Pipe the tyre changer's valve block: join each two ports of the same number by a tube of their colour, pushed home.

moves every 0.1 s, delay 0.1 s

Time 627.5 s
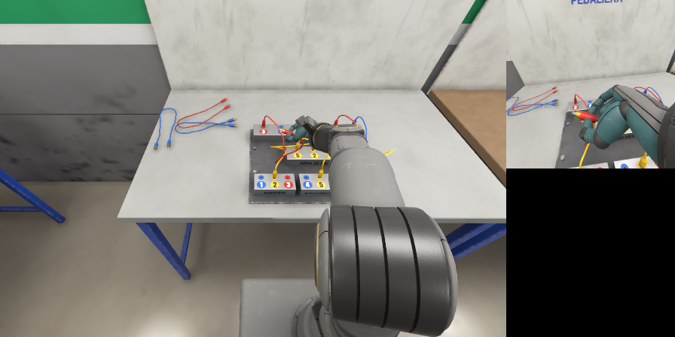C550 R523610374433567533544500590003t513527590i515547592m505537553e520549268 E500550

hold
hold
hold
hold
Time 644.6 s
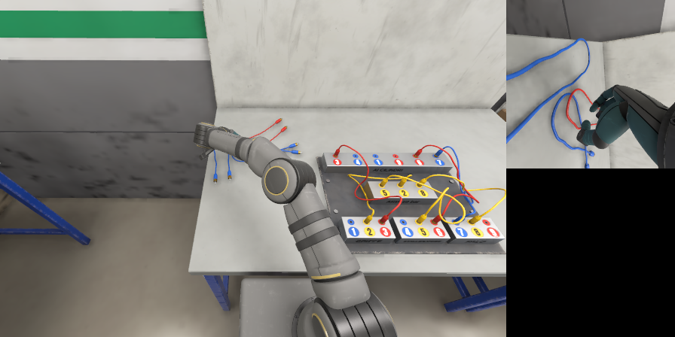C550 R487654405559581504492501600011t514523590i514556591m505537562e516595321 E500550

hold
R505507500
R509515499e508503504
R511523499
R510525499
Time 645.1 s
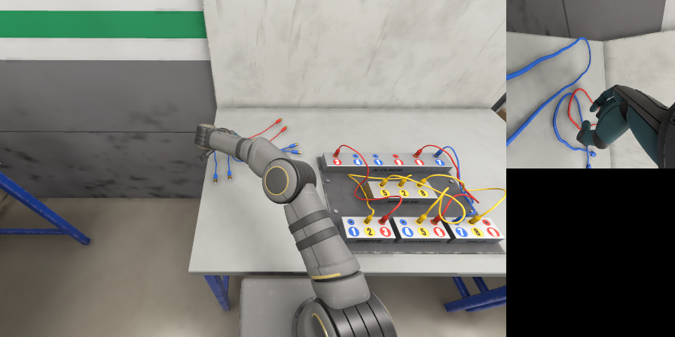C550 R488655405559581504492500600011t514523590i515556591m505537562e517595321 E500550

R508523499
R506519499t500503500i500497500
R504512500t501505500i501495500
hold
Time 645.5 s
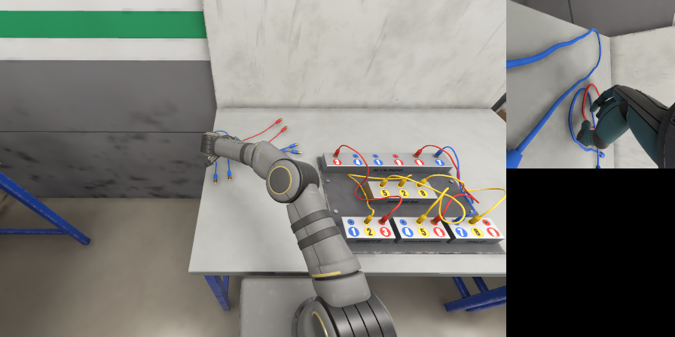C550 R490663404559581504492500600010t514523590i515556591m505537562e518597322 E500550

Ri500495500
Ri500495500
Rt500501500
Rt500501500i501495500
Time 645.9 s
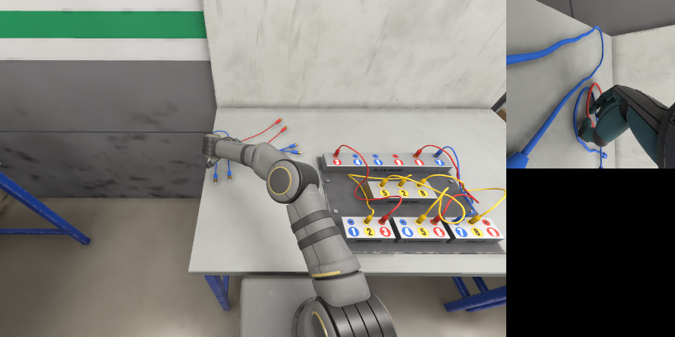C550 R491664405558581505492500600003t515528590i515550591m505537562e518598323 E500550

Rt500503500i500496500
Rt500503500i500496500
Rt500504500i500496500
Rt500504500i500496500
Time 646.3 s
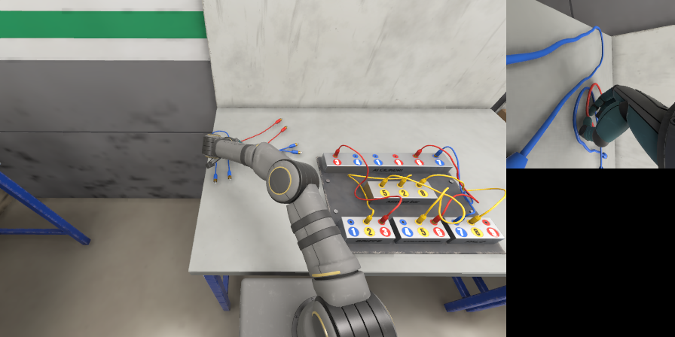C550 R491664405558581505492500600000t514530590i516546591m505537562e518598323 E500550

Rt500504500
Rt500505500i501495499
Ri500497499
Rt501504498i501496498m500500499
Rt501507495i502493495m500500497
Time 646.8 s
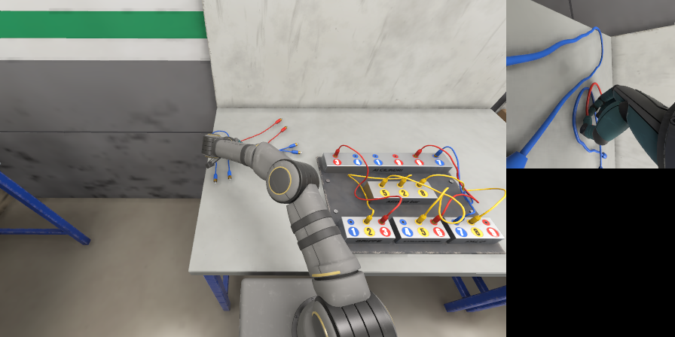C550 R491664405558581505492500600000t514532592i516545593m505537562e518598323 E500550

R501500500t501510493i502490493
R501490499t501510494m500500497
R501477499i500490494m500500497
R505457500500497499500t500508496i500491495
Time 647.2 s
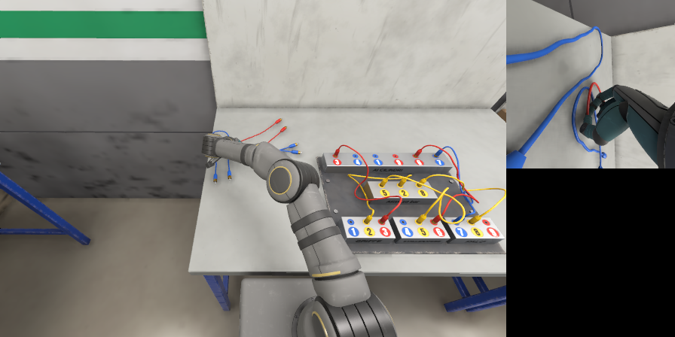C550 R491663404558581504492500600000t515532590i517544592m505537559e519597322 E500550

R508440500500494498500t500506497i500494497m500500497
R513428501500490497500t501505498i501495498e524457488
R517421501501486496500m500500497e530454485
R520417501501482496500
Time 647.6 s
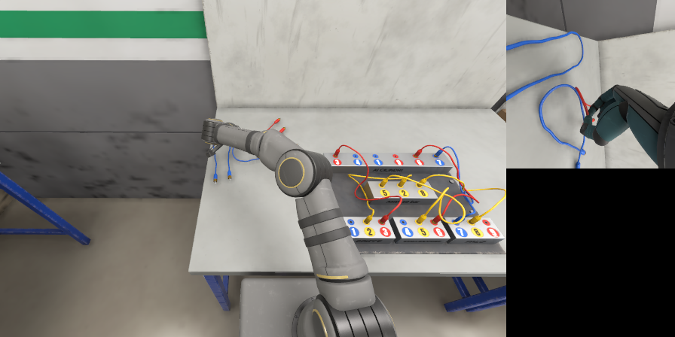C550 R493645405559580508486500599000t515532591i516544592m505537556e522588320 E500550

R521416500501479495500m500500498
R521416500502477494500t500505497i500495497m500501499
R521416500502476494500
R522416500503475494500e531467471
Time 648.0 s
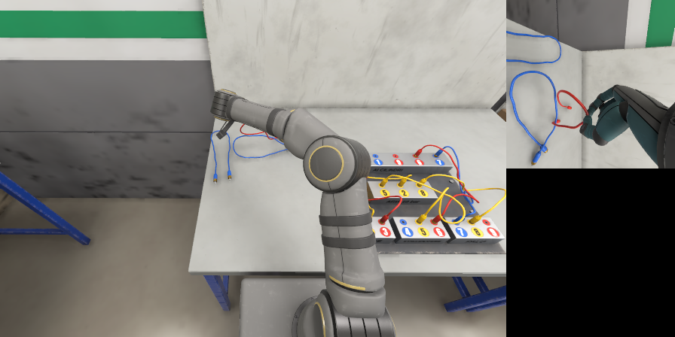C550 R499620406560577523464500593000t515532591i516544592m505537554e533573314 E500550

R522416500503475494500e530473473
R523416500504475494500e529479475
R523416500504475494500e525484479
R523416501505476495500e522490485
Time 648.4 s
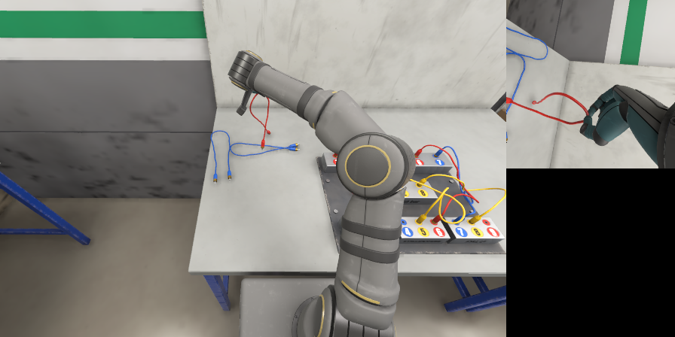C550 R505594406556572541441500581000t515532591i516544592m505538554e542564305 E500550

R523416501505477496500t501507497i501494497m500500499
R522417501505478496500t501508496i502493496
R522420501504480496500i502492495
R520428502504483497500t501509495
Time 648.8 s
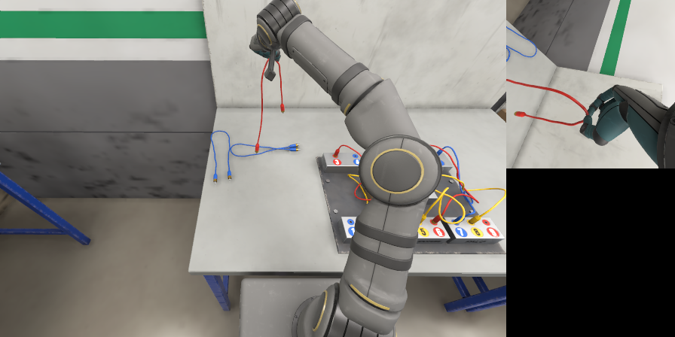C550 R512568407547567557423500564000t516532591i518544592m505538553e548562301 E500550

R517439502503487498500t500510494i499490494
R512459501
R507478500501496499500
hold
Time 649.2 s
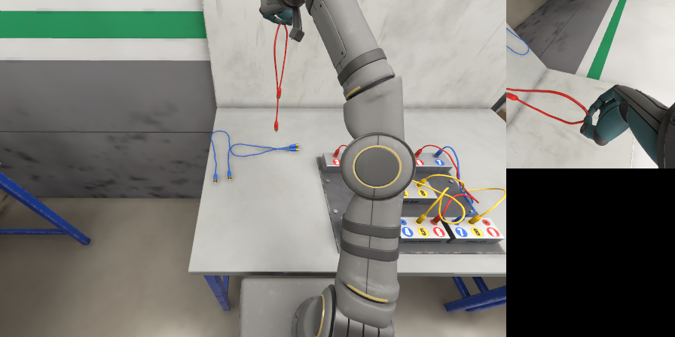C550 R516550407540565565415500553000t515532591i516544592m505538553e542564306 E500550

hold
hold
Rt501507496i501493496
Rt501505497i501495497
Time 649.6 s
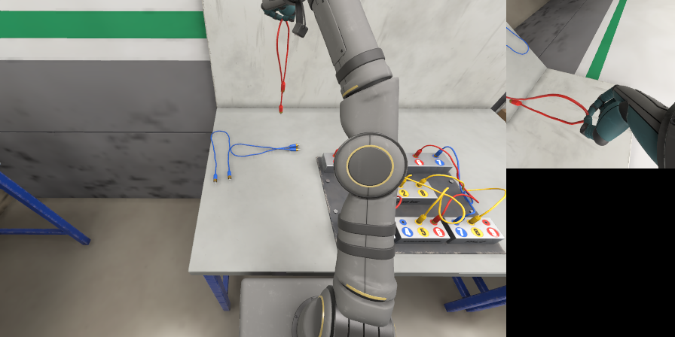C550 R516549407540564565415500552000t515532591i516544592m505538553e540565306 E500550

hold
hold
hold
hold
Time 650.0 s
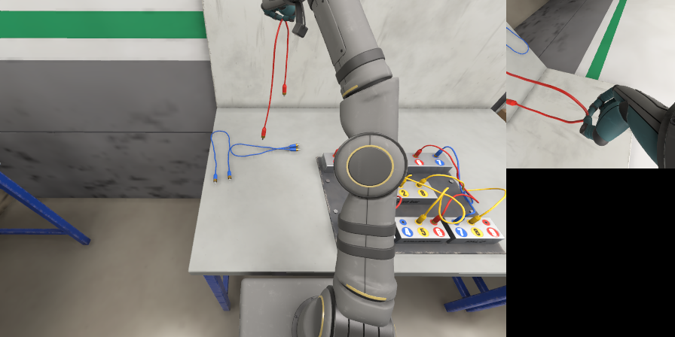C550 R516549407540564565415500552000t515532591i516544592m505538553e540565306 E500550

Rm500500501 B500499500
B500494500
B499487500
B498479500
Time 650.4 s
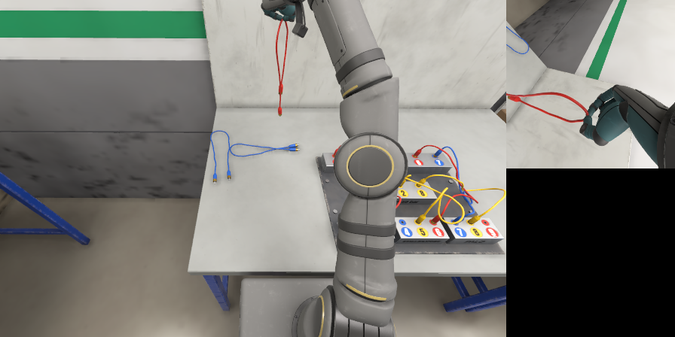C550 R517549407540564565415500552000t515532591i516544592m505538554e540565306 E500550

B498472500
B498465500
R502500501 B498458500
B497451500
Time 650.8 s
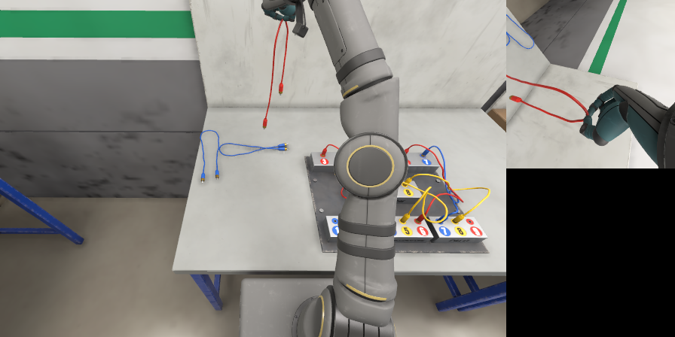C550 R517549407540564565415500552000t515532591i516544592m505538554e538565306 E500550

B497445501
B496441501
B496436500
B496432500
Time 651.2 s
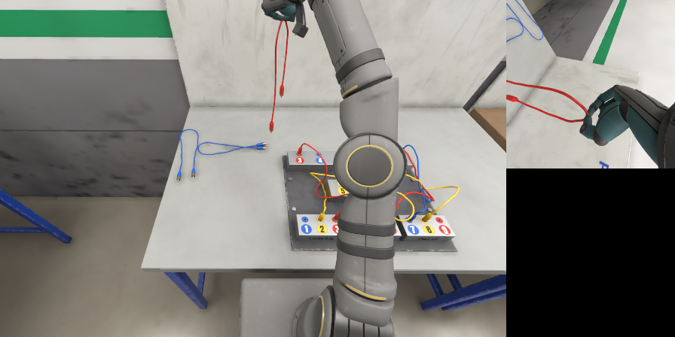C550 R517549408540564565415500552000t515532591i516544592m505538554e537565307 E500550

B496428500
B496426501
B495424501
B495423501
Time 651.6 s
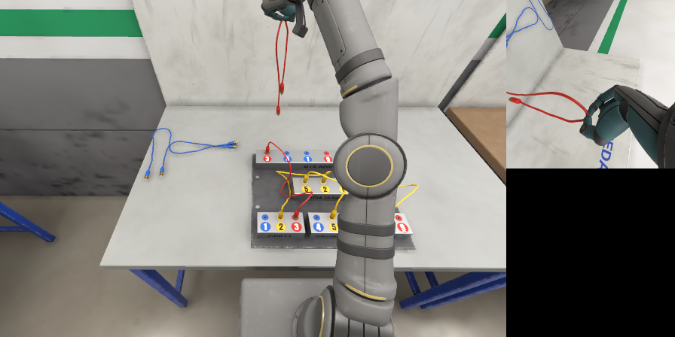C550 R517549408540564565415500552000t515532591i516544592m505538554e536565307 E500550

B495423500
B496424500
B496425500
B496426500
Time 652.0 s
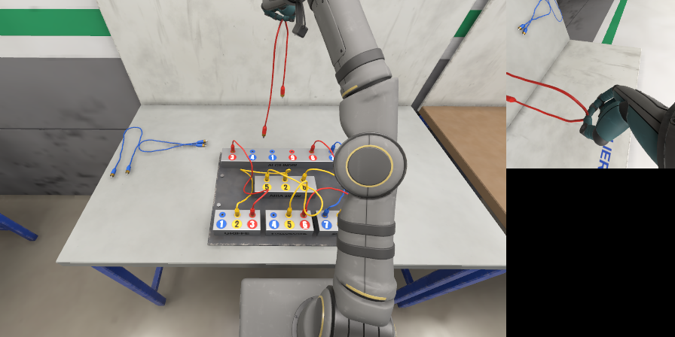C550 R517549408540564565415500552000t515532591i516544592m505538554e536565307 E500550

B495429500
B496432501
B496437501
B497441500
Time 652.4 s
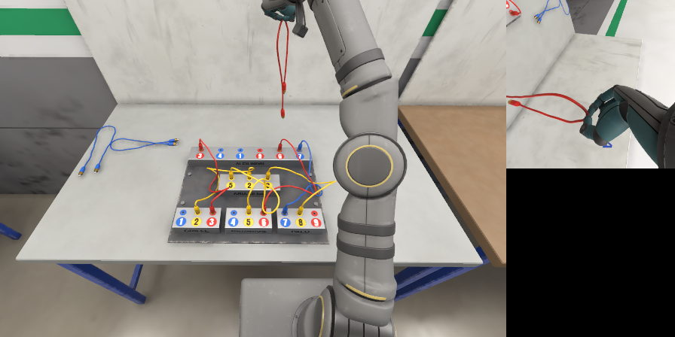C550 R517549408540564565415500552000t515532591i516544592m505538554e536565307 E500550

B496447500
B497452500
B497459500
B498466500
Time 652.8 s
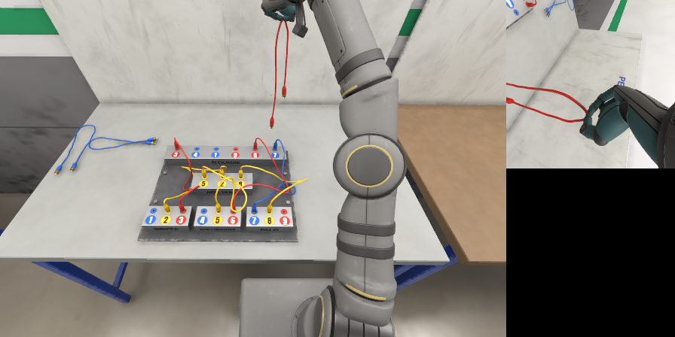C550 R517549408540564565415500552000t515532591i516544592m505538554e537565307 E500550

B499473500
B499480500
B499488500
B499494500
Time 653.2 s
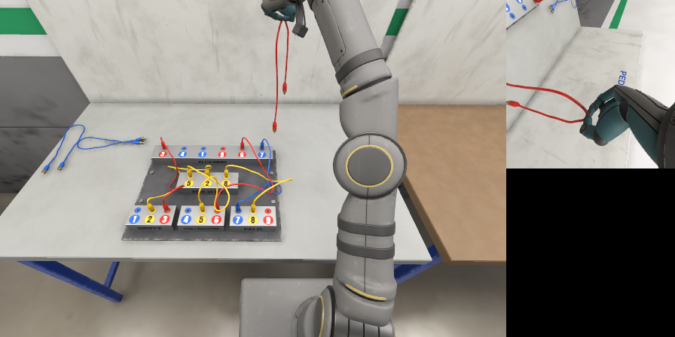C550 R516549408540564565415500552000t515532591i516544592m505538554e538565306 E500550

B500491500
B500479501
B499464501
B498452500
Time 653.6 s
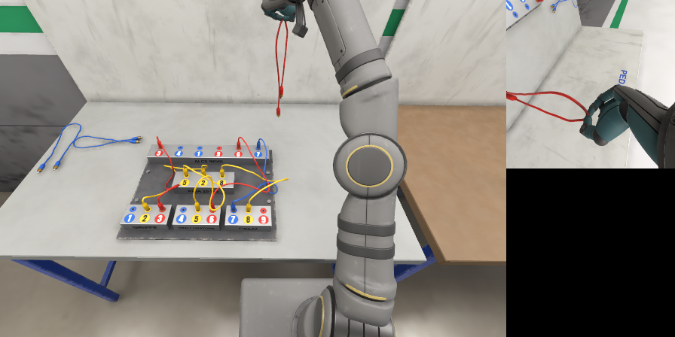C550 R517549408540564565415500552000t515532591i516544592m505538554e539565306 E500550

B498443500
B498437501
B498434501
B498435500
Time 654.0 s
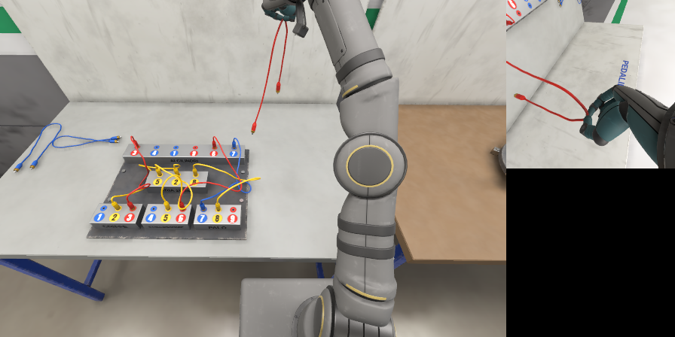C550 R517549408540564565415500552000t515532591i516544592m505538554e540565306 E500550

B499440500
B499449500
B499461501
B499475501
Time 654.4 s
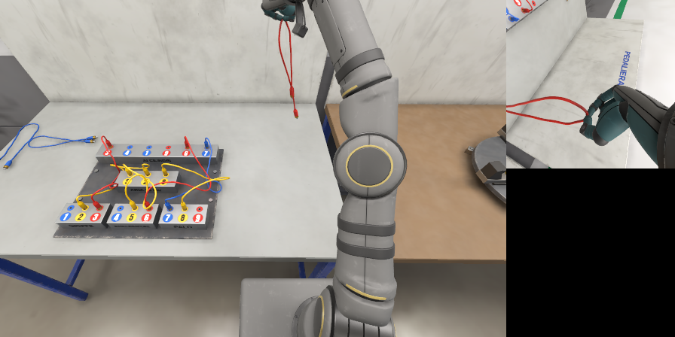C550 R516549408540564565415500552000t515532591i516544592m505538554e537565307 E500550

B499489500
hold
hold
hold
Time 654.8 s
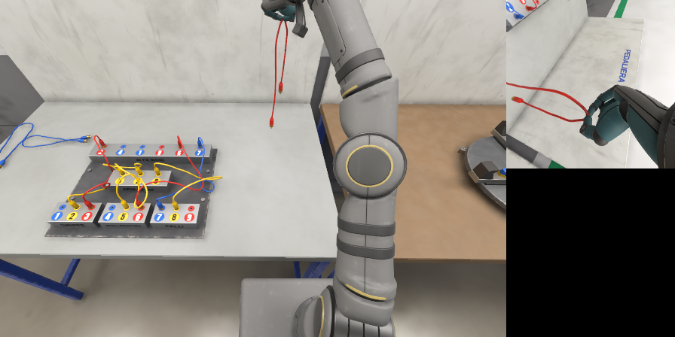C550 R517549408540564565415500552000t515532591i516544592m505538554e540565307 E500550

hold
R501499498
R497500484500497500500
R494501468499495501500
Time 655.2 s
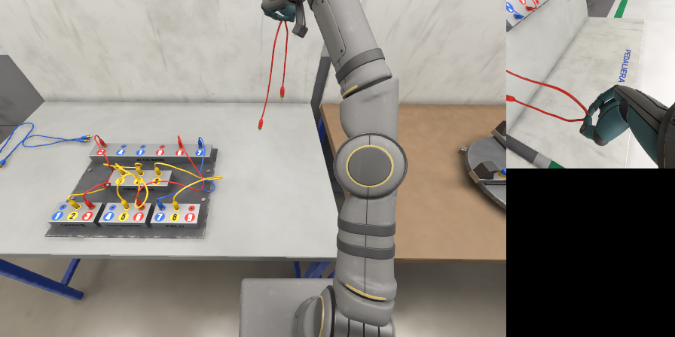C550 R516549407540564565415500552000t515532591i516544592m505538554e540565306 E500550

R491503450499491501500
R488505436498488501500e547475443
R485508427497486501500t501507497i501494497m500500499e544481441
R483509423496484501500t501508496i501493496
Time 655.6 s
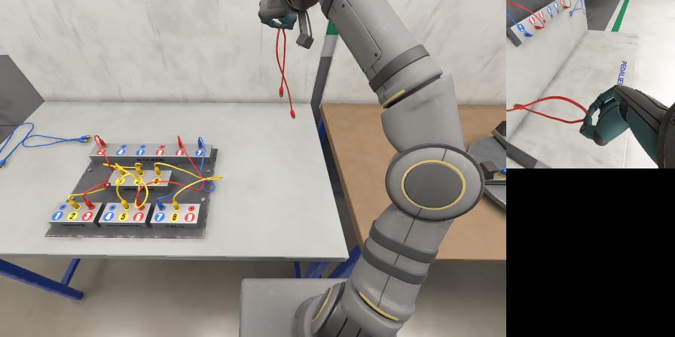C550 R513549393533565568410499544000t515532591i516544592m505538554e552558295 E500550

R483508421496482501500i501492495
R484506421496481501500t501509495
R485507421496480501500t501510494i501490493
R487512423496479501500i502491494
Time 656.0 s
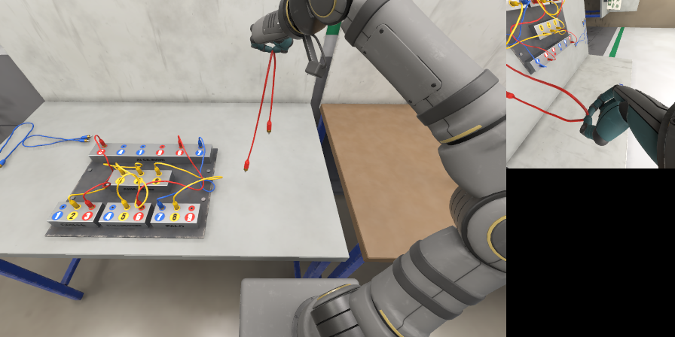C550 R507553367518568571403500525000t515532591i516544592m505538553e568557277 E500550

R489525431496478501500
R493542443496478500500
R498557462496477500500
R503568480495477500500
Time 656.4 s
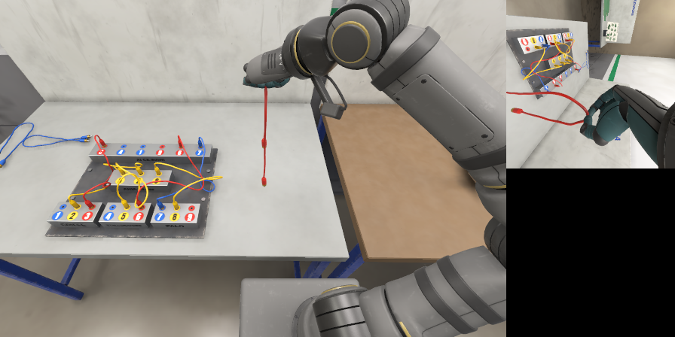C550 R503561349504570571400500506000t515532591i516544592m505538553e578563273 E500550

R506574494495477500500
R507577502495477500500
R507578506495477500500
R508578508495477499500
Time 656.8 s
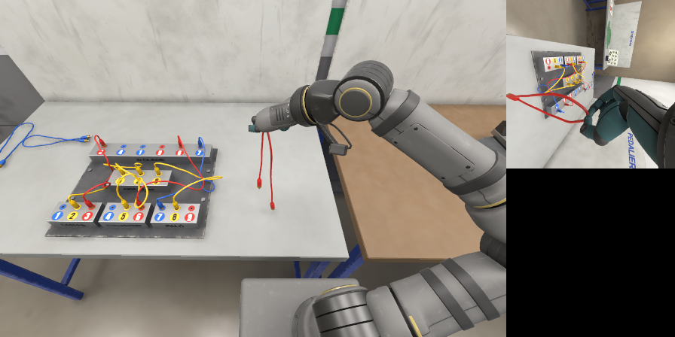C550 R504584346488573567402500481000t515532591i516544592m505538553e590577276 E500550

R510578511496477499500
R513577515496477498500
R517575520497478498500
R521572525497479498500
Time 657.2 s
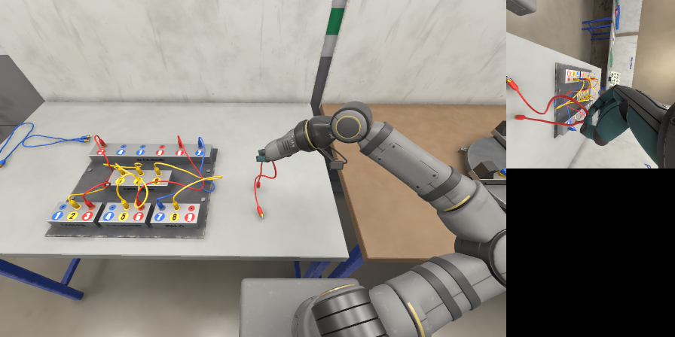C550 R507608350473576559409500458000t515532591i516544592m505538553e596593283 E500550

R526569530497480498500
R530565534497481498500
R533563538497482498500
R534561540497483497500
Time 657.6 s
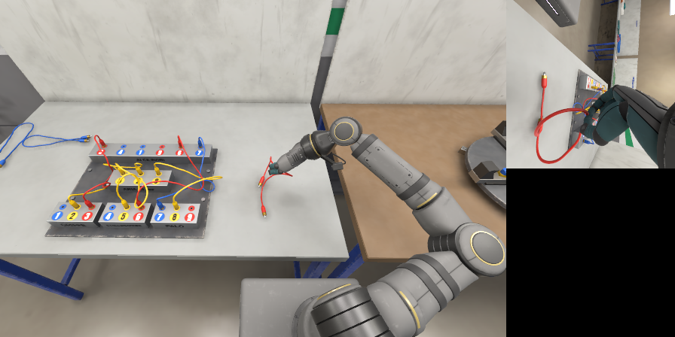C550 R516631360461579548422499438000t515532591i516544592m505538553e595610292 E500550

R536559541498485497500e481527530
R537557542498486497500
R538554544499490498500
R539550545
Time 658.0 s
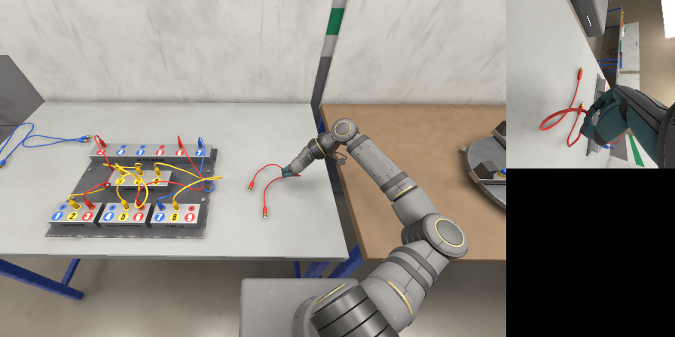C550 R527650372456581539433499426000t515532591i516544592m505538553e589618302 E500550

R538541544
R536532541
R531523536
R526516530
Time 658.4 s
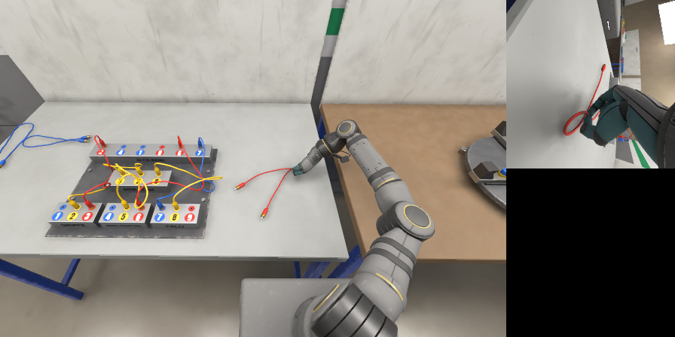C550 R537661384455581538435499424000t515532591i516544592m505538553e582620309 E500550

R518506521t501507499i501494499m500500501
R511495513t500491510i498510510m500499504
R505490506t498471514i496528514m500499507
Rt499467511i496537511m500499508
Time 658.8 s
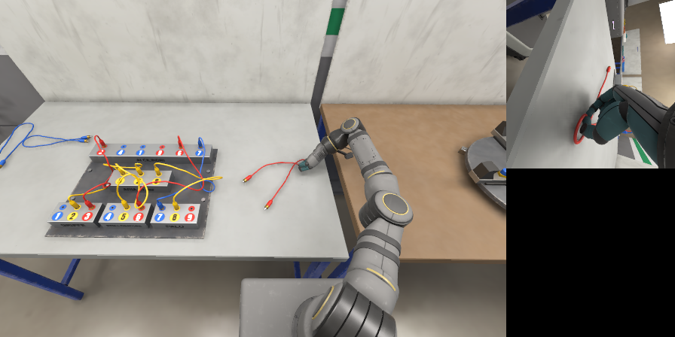C550 R543662390455581538434499425007t514525599i514552601m506537556e573619316 E500550

Rt499472505i499530504
Rt499483500m500500504
R504492497t499493499
R510482492t499498500
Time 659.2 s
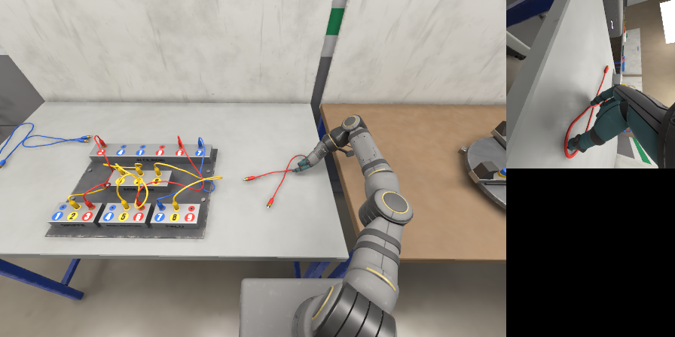C550 R543661390456581538434500425049t513497605i513581605m505536562e573619316 E500550

R515468487
R518456484
R515451486e516482489
R510451491e508482493
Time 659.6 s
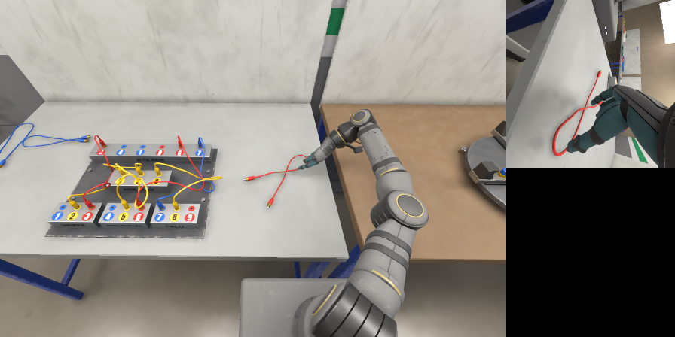C550 R547652387456581539434500425050t512496605i513582605m505536563e578616313 E500550

R505461495
R502476498
R501489499
hold
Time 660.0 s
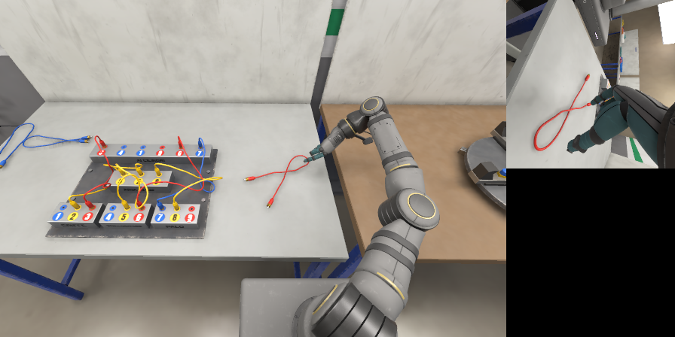C550 R549641385456581539434500425050t512497605i513582605m505536563e580611311 E500550

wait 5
R499500500
hold
hold
hold
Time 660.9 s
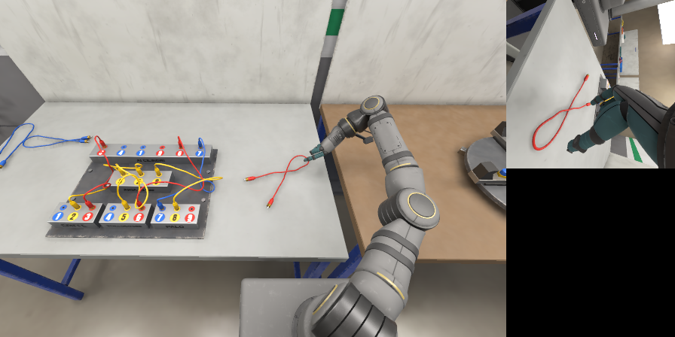C550 R549640385456581539434500425050t512497605i513582605m505536563e580611311 E500550

R498500500499501499500i500499500
R490502498495509495500t501503497i500494493
R481505497491519491500t501508493i500488487
R474506496486527488500t500512487i500489487
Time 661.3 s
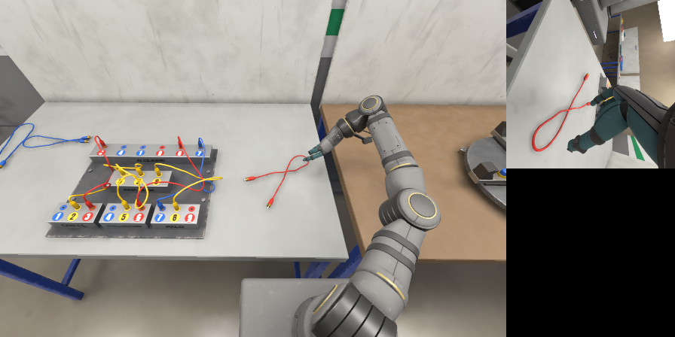C550 R547641385462584538429500430043t513500603i513574600m505536563e581610310 E500550

R472507496483531487500t500510488i501491491
R473506497481533488500t500510492i501491497
R474506498480533490500t501509496i500497499
R476505499479533492500t501508499i500495500e496488501
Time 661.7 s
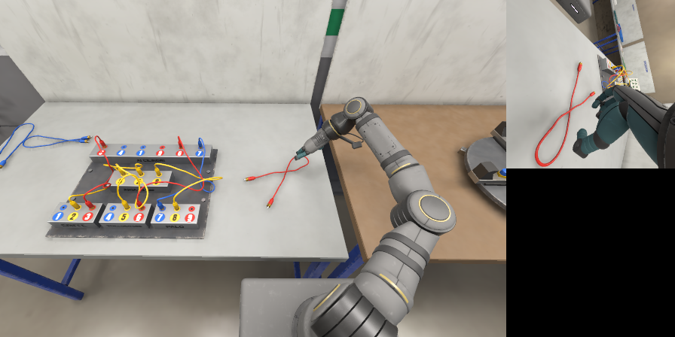C550 R540643384483593532412500453026t513512592i514564592m505536563e583607307 E500550

R477505499479533494500t500500499i500496499m500500499e494490504
R478505500478533495500i500498500
R479504500477533497500t500501500i500499500
R480504500477534499500
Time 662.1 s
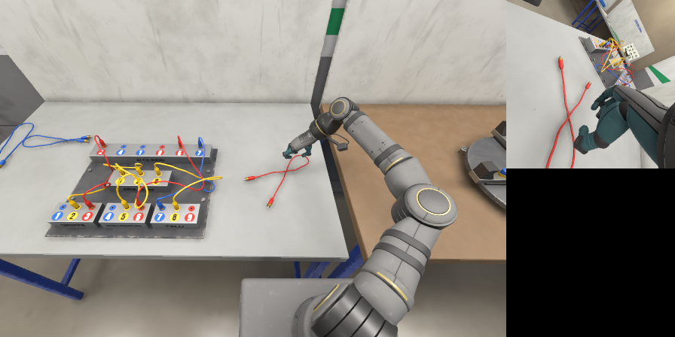C550 R533645383498599513401500487022t513514591i514561591m505536562e582603308 E500550

R481504500477534501500m500500501
R482504500478534503500t500501499i500498499
R482503500478533505500t500503499i501495499m500500499
R483504499478533508500t500501500i500499500m499500500
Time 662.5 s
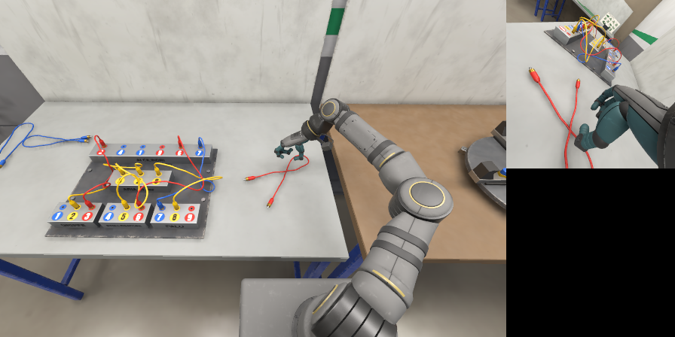C550 R527646382496599486404500527018t514518590i514559591m505536562e579600310 E500550

R483504499479533509500i500501500e504503497
R483505499480533511500m500500501
R483505499481533513500i500502500
R482505498482533515500
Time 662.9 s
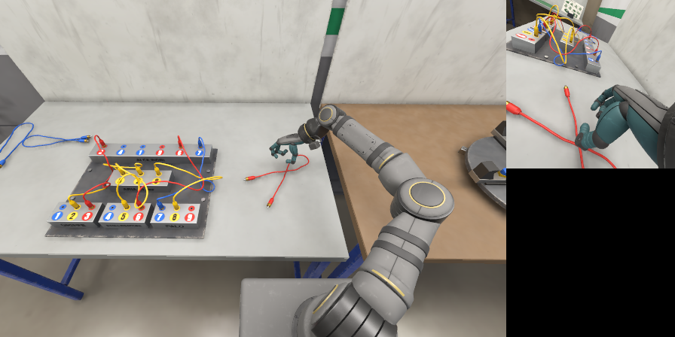C550 R521647381481594471416500555017t514518591i514560591m505536562e580600310 E500550

R483506498483533516500
R481506497485533517500
R481508496486533519500
R479510495489533520500
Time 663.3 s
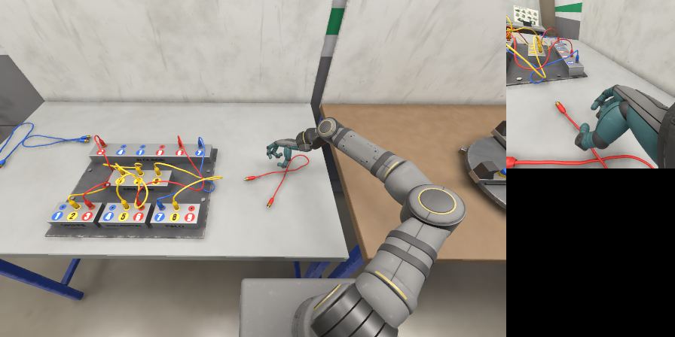C550 R515649381455583467441500580018t514518591i514561591m505536563e584601306 E500550

R478514494490532520500
R479519494493524515500
R481522494496515509500
R486518496
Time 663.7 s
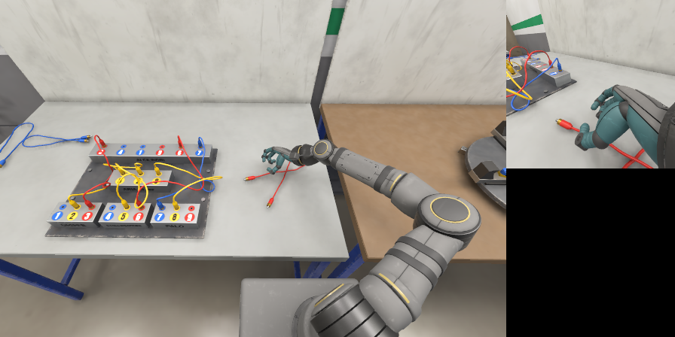C550 R507654379430568478470500595018t514518591i514561591m505536563e588602301 E500550

hold
hold
hold
hold
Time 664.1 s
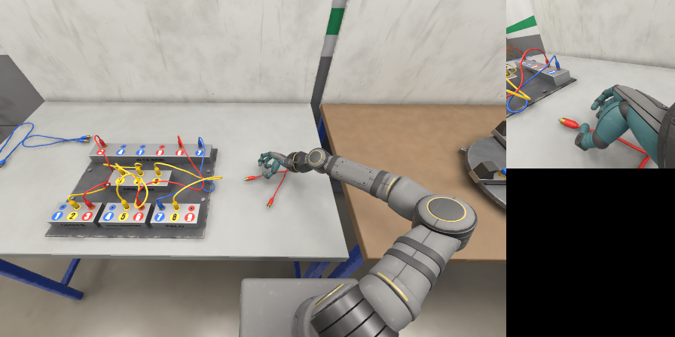C550 R504657379429567479472500596018t514518591i514561591m505536563e588603302 E500550

R492504498500501500500
R483508496500502500500
R476514494500503500500
R475517493500503500500
R482519495
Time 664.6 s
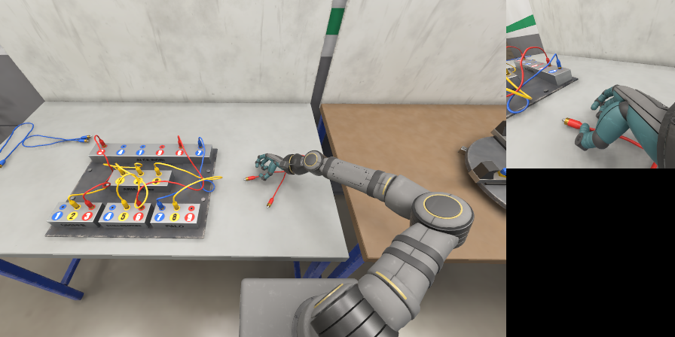C550 R500659378428567480474500597018t514518591i514561591m505536563e586602304 E500550

R489518496
R495513498
hold
hold
